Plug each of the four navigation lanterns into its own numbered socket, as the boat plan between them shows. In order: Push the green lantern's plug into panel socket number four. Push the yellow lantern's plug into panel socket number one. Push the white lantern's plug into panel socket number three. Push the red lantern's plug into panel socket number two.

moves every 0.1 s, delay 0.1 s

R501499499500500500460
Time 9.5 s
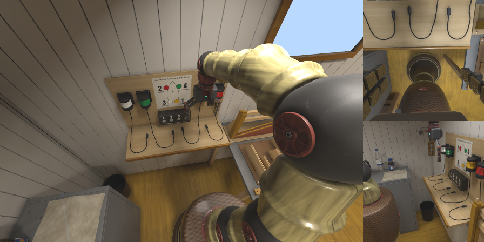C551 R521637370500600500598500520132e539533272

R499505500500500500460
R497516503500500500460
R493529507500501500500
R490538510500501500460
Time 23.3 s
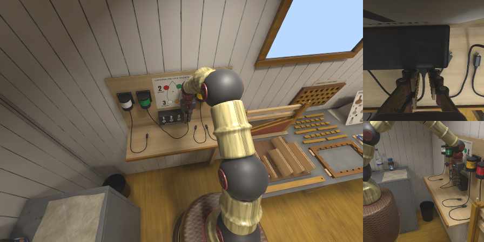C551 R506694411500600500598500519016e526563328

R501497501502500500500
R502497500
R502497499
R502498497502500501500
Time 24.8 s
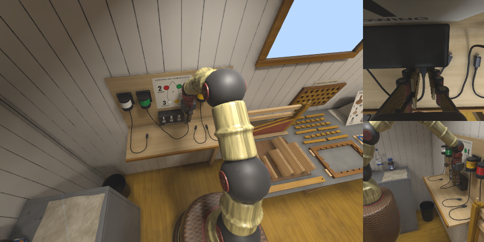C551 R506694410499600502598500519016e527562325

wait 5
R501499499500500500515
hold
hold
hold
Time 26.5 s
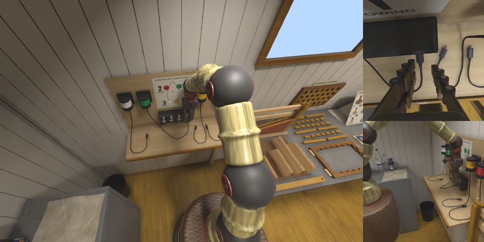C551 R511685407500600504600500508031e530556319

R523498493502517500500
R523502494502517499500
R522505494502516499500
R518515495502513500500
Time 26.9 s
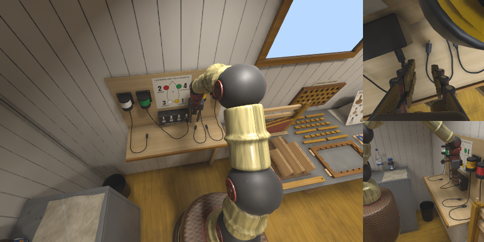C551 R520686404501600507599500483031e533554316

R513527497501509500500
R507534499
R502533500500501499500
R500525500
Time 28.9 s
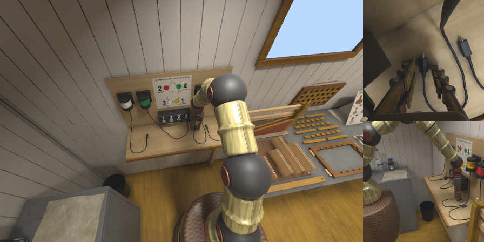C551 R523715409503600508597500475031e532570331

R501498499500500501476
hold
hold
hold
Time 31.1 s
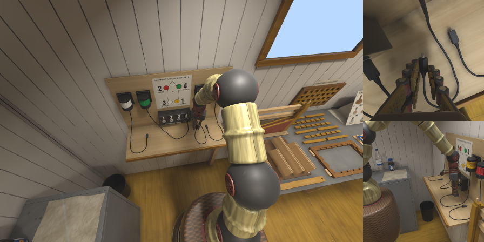C551 R524700401502600509597501475016e534557318

R482460494499495499500
R467469493499492500500
R456483492499490500500
R450493492500489500500
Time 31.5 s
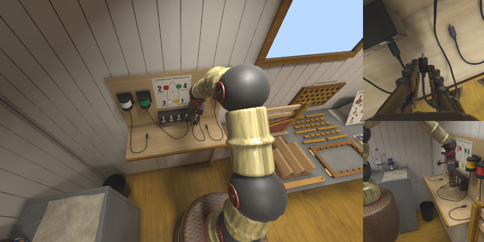C551 R514685399502600509599500483016e529552311

R448499492500489500500
R449498492500488501500
R450498492500488501500
R450498492500489501500
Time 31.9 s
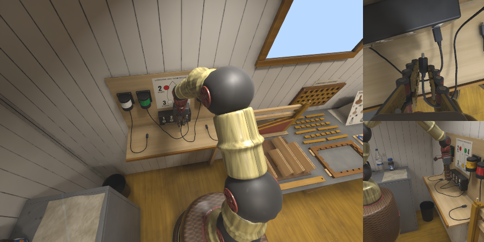C551 R491685395501600509600499501016e520553310

R453500492500489501500
R458503495500490501500
R470510502500493501500
R483517508500496501500
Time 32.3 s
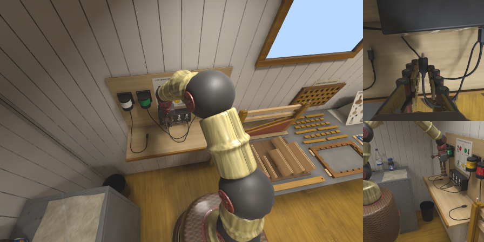C551 R471686393500600509599499516016e512557312

R493517510
R499513508
R502505503
R502500499
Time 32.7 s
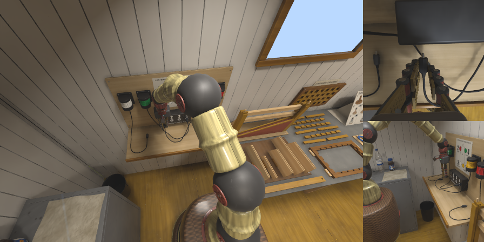C551 R468694396499600508598499518016e510561316

hold
hold
hold
R501498501
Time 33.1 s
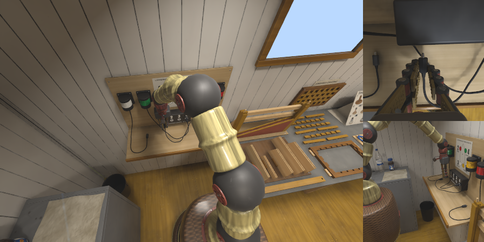C551 R468694396499600509598499518016e509561317

R501498502
R501498503
R501498503
R501497503
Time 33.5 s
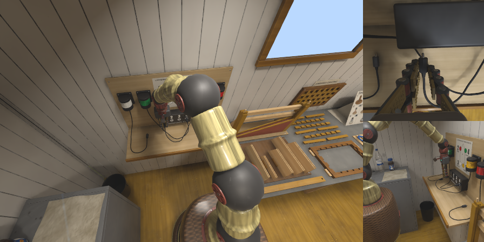C551 R468694398499600508598499518016e509562317

R501497503
R500497503
R500497504
R500498505
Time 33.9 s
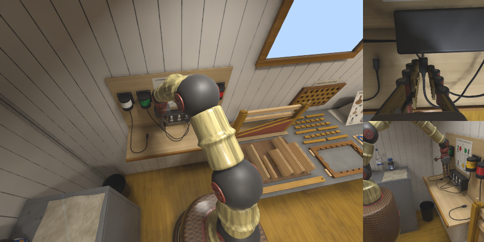C551 R467693399499600508598499518016e509562318

R501498505
R501498504
R500498506
R499497507
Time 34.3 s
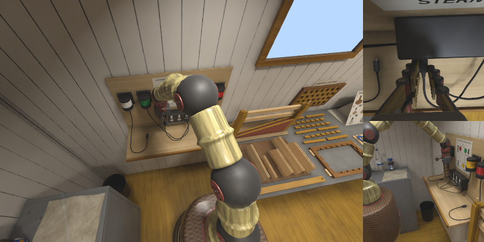C551 R467694401499600508598499518016e509564321

R499497508
R499497510
R499497511
R499497512
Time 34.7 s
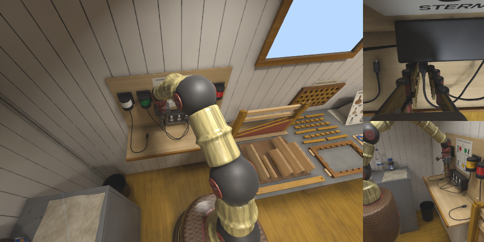C551 R467694404500600507598499518016e508565323

R499497512
R499497514
R501499500500500500500
hold
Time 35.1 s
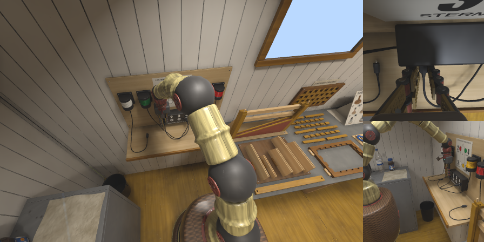C550 R467694405500600505598499519016e507566326

hold
hold
hold
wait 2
R502499499
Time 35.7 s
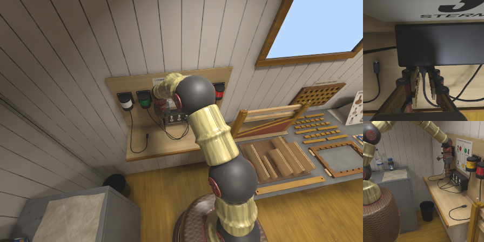C551 R467694403500600505598499519016e508565323

R502499498
R502500496
R502500495
R501498498
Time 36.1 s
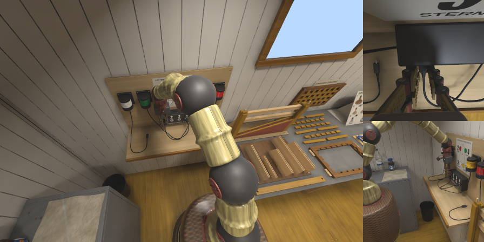C551 R467694402500600506598499519016e508565321

R501498499
hold
hold
hold
hold
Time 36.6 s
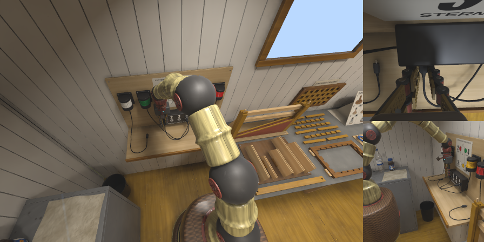C551 R467694403500600506598499518016e508565321

R502499499500500500515
hold
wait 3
R501498499
hold
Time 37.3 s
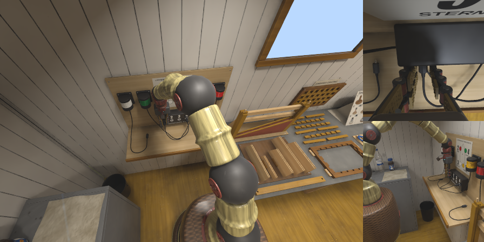C551 R467694402500600505598499518031e508565321

hold
R501497498
R501488496
R501477492500500501519
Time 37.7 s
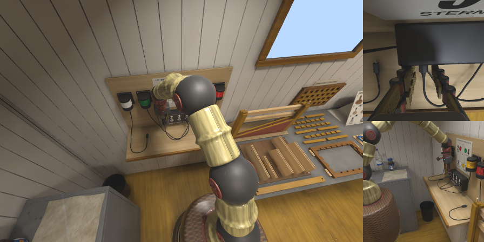C551 R467693402500600505598499518031e509564320

R493475482500502501500
R482480471499503500500
R470490466498504500500
R462497468498504500500
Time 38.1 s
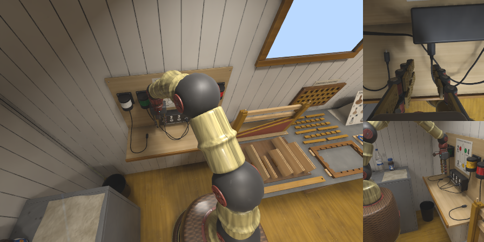C551 R459685392500600505599500515042e506558313

R457503475498503500500
R454505484
R460515493
R470525500
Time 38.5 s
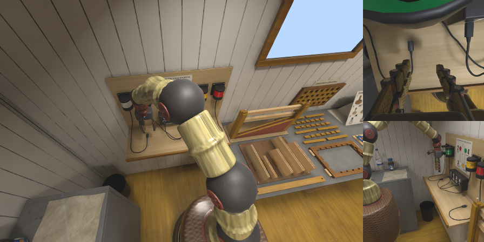C551 R441688384501600503599499512050e497563313

R483532505
R494532508
R500526507
R501517504
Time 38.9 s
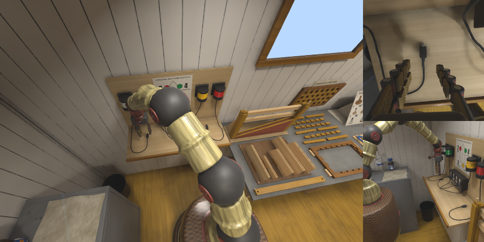C551 R436702386500600502599499512050e491572318

R501507501
R501501500
hold
hold
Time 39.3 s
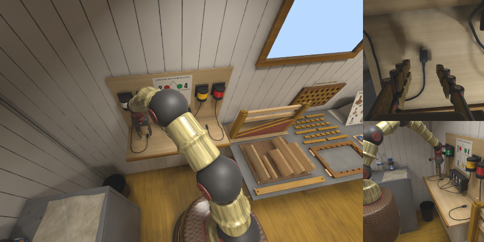C551 R435705387500600503599500512050e491574319

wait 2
R502498500
hold
R502498499
hold
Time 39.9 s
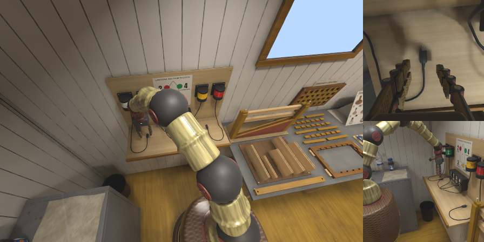C551 R435705387500600503599500512050e491574319

hold
R501505500500501500481
R501513502
R501518502
R500517503500500501500
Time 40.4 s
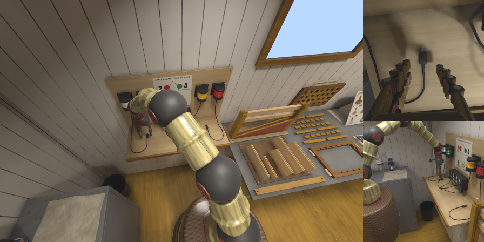C551 R435709388500600502599500511050e489577321

R500513502500501501500
R501509501
R501503500
hold
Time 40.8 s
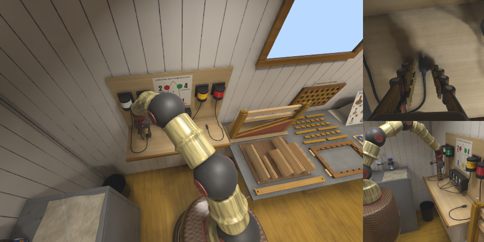C551 R435715389500600502599500510031e488580323

hold
R501498499500500500475
hold
hold
hold
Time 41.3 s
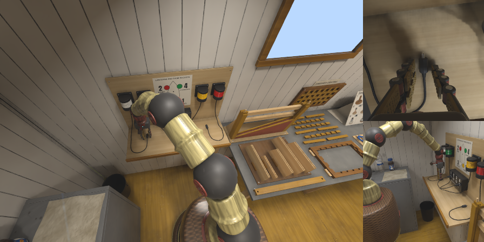C551 R435715389500600502599500510030e488580323

hold
hold
hold
R502498499
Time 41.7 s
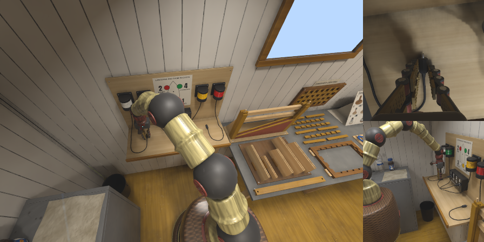C551 R435715389500600502599500510017e488580323

hold
hold
R501498499
hold
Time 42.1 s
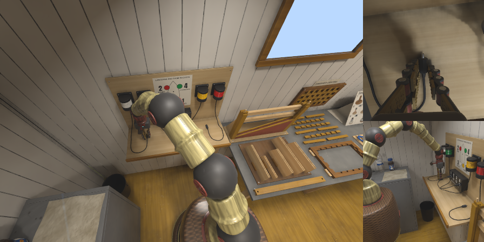C551 R435715389500600502599500510016e488580323

hold
R502486495
R503472490
R503459488
R505455488
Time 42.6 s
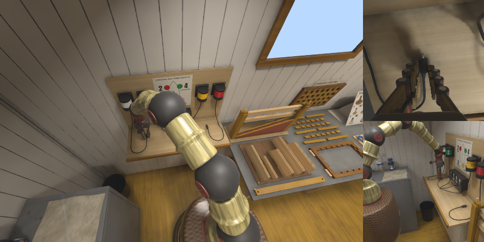C551 R436708386499600502599500510016e491573318

R507452493
R513454498499499500500
R527464503
R543477506499498500500
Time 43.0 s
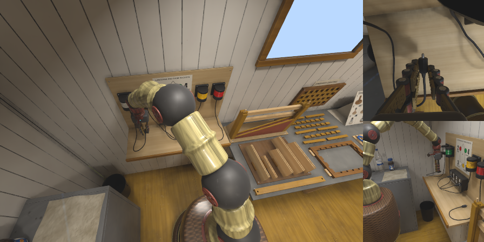C551 R440689385499600503599501511016e499562313

R552488509
R554494509500498499500
R554498509500498499500
R553499509500498499500
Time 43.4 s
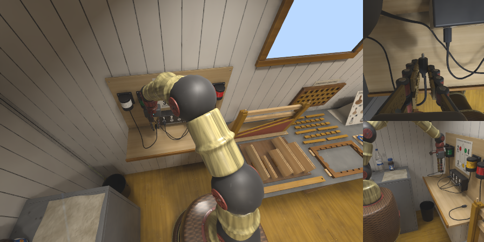C551 R461685389499600502599501514016e510557312

R553499509500498499500
R553499509500498499500
R551500509500498499500
R546502510500498499500
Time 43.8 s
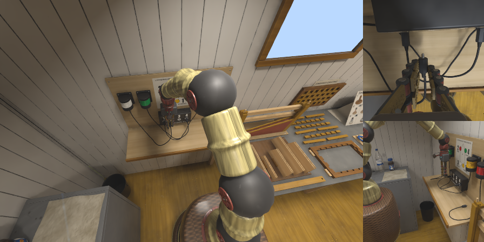C551 R484685393499600502599501517016e520555313

R531510513
R516517514
R505518513
R500513509501499500500
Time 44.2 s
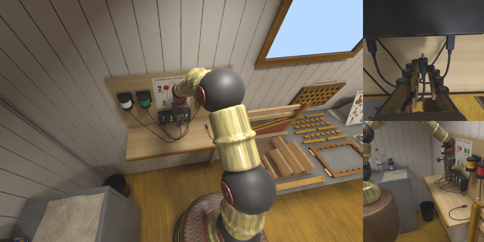C551 R494691400499600501598500518016e521559319

R500506503
hold
hold
hold
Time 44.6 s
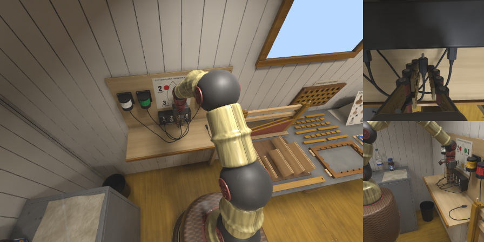C551 R494694401499600502598500519016e522560320

R501499500
R500499501
R500498502
R501498503
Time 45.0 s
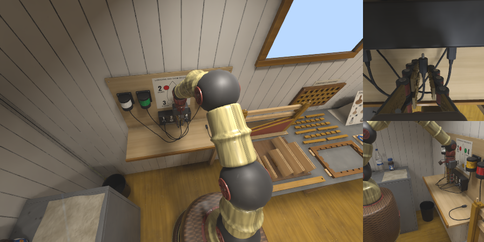C551 R494694402499600502598500519016e521561321

R501498503
R501498503
R500498504
R500498504
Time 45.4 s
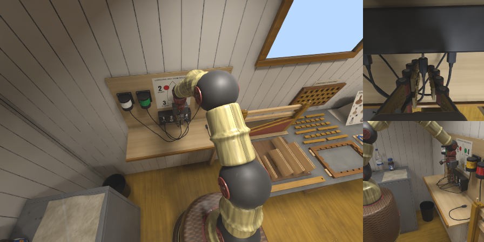C551 R494694403499600502598500519016e521561322

R501498504
R501498504
R501499504
R500499504
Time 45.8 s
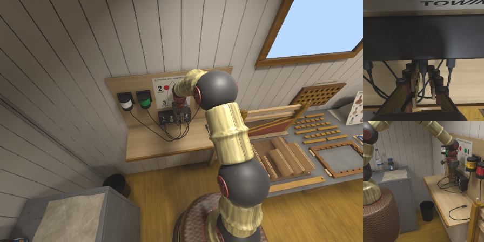C551 R494694406499600502598500519016e521563323

R500498506
R500497507
R500498508
R500498509
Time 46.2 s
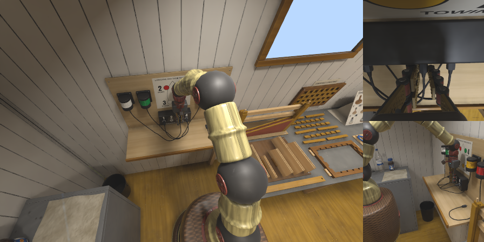C551 R493694408500600500598500519016e520564326

R499498511
R499498512
R499498511
R499498513
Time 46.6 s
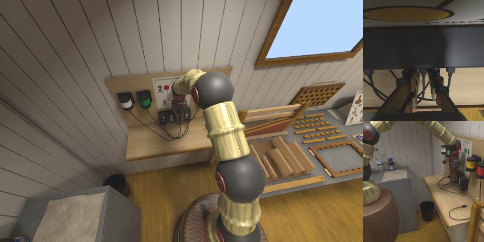C551 R493694410500600499598500519016e520566329

R501499500501500500500
R501498500502500501500
hold
hold
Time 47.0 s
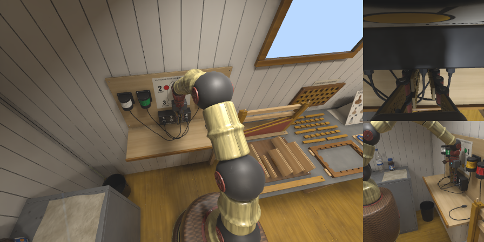C551 R493694409500600499598501519016e520565327

R501498501502500500500
hold
R501498500503501500500
R502498499
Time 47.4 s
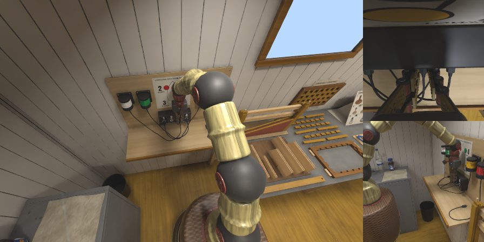C551 R493694408500600500598500519016e520564326

R502498498
R502498497
R502498495
R503498494
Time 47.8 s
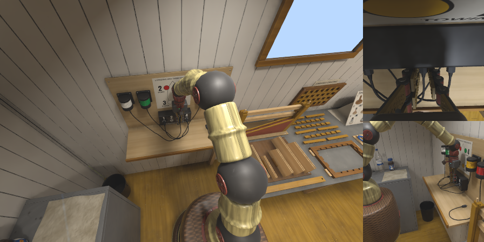C551 R493694407500600502598500519016e521563324

R502497498
hold
hold
hold
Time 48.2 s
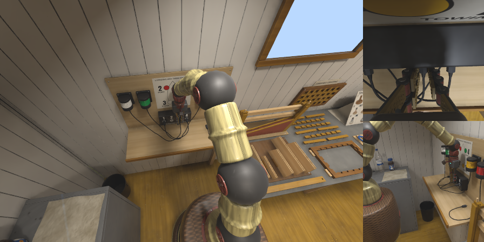C551 R493694407500600502598500519016e521563323

hold
hold
R501498499
hold
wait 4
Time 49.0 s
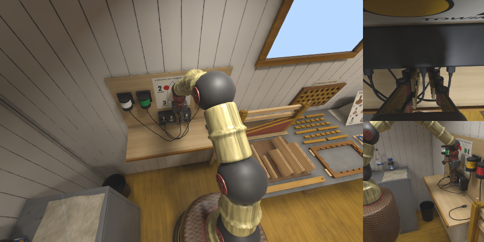C551 R493694407500600502598500518016e521564324

hold
hold
R501499499500500500515
hold
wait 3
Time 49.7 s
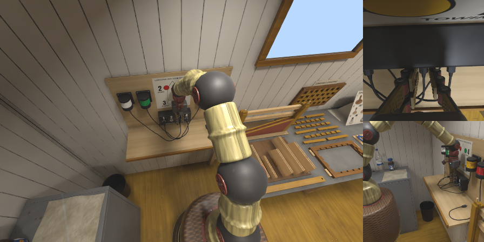C551 R493694408500600502598500518027e520564324

hold
R502495498
R503483495
R508474490500500501519
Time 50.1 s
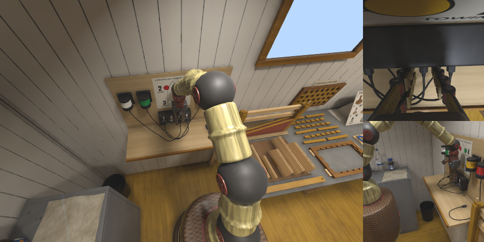C551 R493692407500600502598500518031e521562322

R523475485501500501500
R538483482501501500500
R548491483501502500500
R553497487501502500500
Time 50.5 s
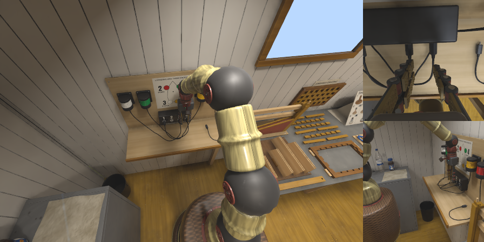C551 R507684401499600504599500517045e529554315

R555500492501501500500
R555501498
R555502503
R553505508
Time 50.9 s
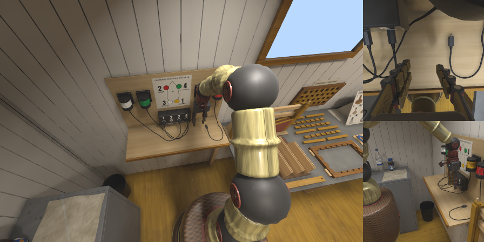C551 R531685400498600505599501516050e539553313

R545515511
R535525512
R519533511
R506534510
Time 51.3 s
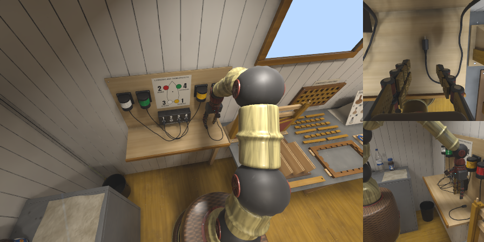C551 R546696405498600504599501516050e544559321

R500527507
R498517504
R499507500
hold
